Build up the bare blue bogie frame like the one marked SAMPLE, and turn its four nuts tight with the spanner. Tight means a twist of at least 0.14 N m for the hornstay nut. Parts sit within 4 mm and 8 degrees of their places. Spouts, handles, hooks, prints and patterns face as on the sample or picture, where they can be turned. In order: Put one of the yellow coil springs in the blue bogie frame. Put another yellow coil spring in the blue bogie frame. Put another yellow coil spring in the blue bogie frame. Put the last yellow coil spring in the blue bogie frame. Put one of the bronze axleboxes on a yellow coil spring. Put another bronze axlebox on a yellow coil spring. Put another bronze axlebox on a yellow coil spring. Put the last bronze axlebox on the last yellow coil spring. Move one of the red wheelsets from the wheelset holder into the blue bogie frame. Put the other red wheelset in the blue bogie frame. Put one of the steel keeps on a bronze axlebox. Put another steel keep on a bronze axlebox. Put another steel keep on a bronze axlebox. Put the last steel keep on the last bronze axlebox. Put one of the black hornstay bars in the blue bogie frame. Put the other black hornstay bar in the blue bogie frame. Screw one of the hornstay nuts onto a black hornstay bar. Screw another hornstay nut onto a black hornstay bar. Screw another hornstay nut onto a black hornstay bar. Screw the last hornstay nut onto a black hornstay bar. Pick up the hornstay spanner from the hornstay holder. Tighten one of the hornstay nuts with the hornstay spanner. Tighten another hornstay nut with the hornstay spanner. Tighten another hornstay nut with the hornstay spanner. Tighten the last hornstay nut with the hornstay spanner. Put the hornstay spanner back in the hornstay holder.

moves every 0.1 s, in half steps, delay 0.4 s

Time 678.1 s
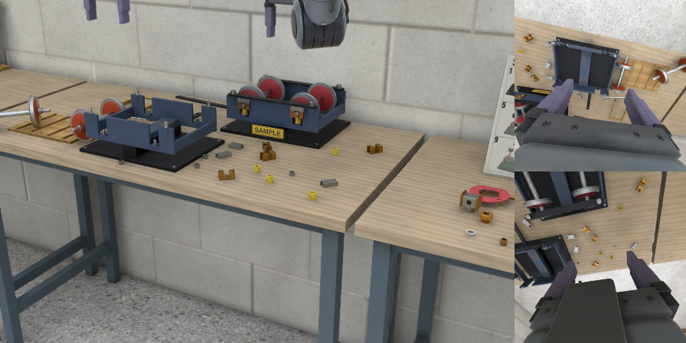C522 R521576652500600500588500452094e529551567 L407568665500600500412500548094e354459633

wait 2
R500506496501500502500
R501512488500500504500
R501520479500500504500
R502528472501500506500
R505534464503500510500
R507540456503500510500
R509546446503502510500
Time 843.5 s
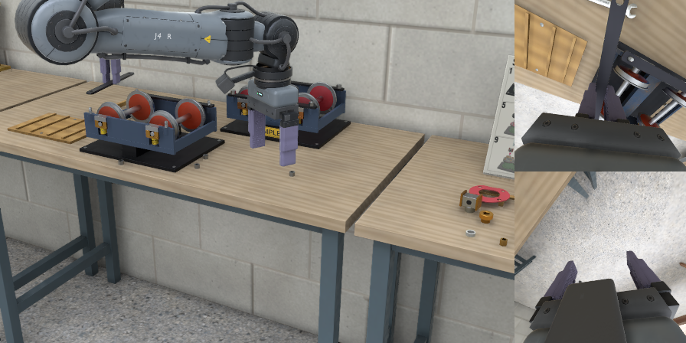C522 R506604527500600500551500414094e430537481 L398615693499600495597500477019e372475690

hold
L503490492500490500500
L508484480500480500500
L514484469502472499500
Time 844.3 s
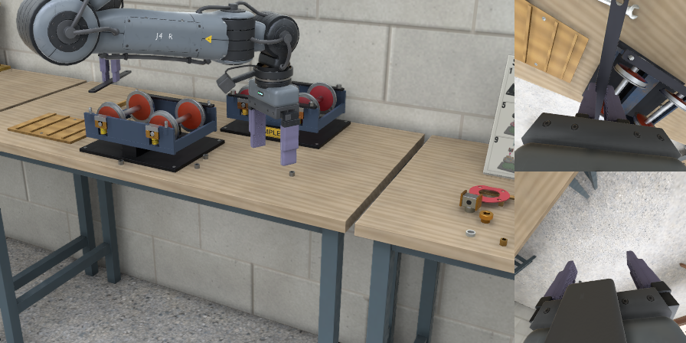C522 R507604528500600500551500414094e430537482 L400613692500600495599500486019e371473690

L519498453501466502500
L519498453500466500500
L518498455502466499500
L518500455502464499500
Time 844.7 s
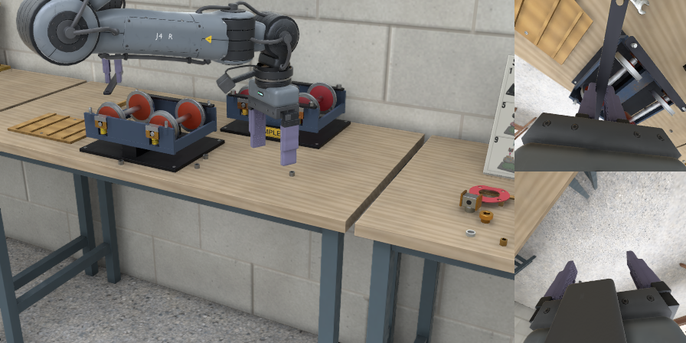C522 R507604528500600500551500414094e430537482 L404612682501600496599500513019e372474690

L520500454500464500500
L517500454501466502500
L518502455501466502500
L520502454500466500500
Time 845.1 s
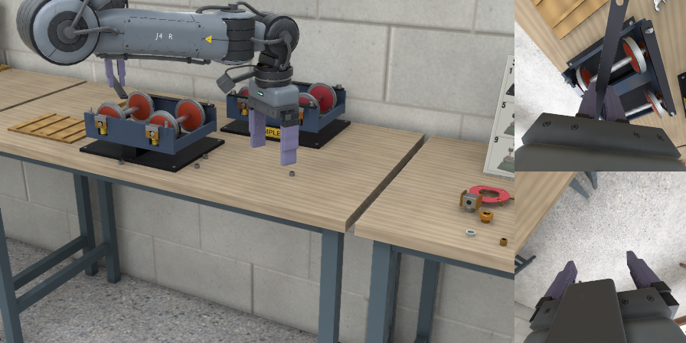C522 R507604528500600500551500414094e430537482 L408612672502600498592499539019e373476691

L520502454500466500500
L517506454501466502500
L516510456501466502500
L515516459501466502500
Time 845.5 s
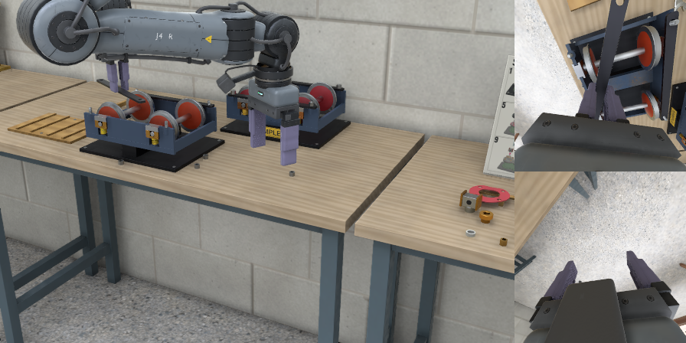C522 R507604528500600500551500414094e430537482 L412613662501600499578500562019e375481692

L514520466501468502500
L508520480500480500500
L503518492500492500500
L499512498
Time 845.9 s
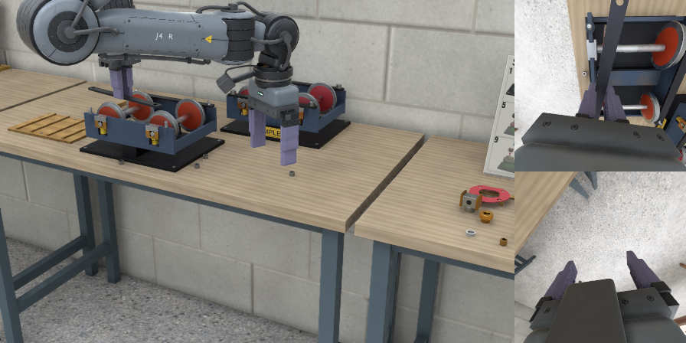C522 R507604528500600500551500414094e430537482 L416614652500600500559500580019e380490694

L501508502
hold
L500500500
L500500500
